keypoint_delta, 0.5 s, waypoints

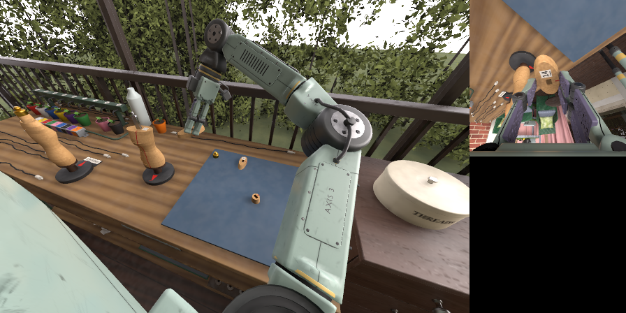R -137 262 452, -42 87 -27, 40 -9 -91, 37. Base. Camera 507, 0 66 75, 100 0 0

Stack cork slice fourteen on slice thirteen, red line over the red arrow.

R406405478512498567447499570 B500500500
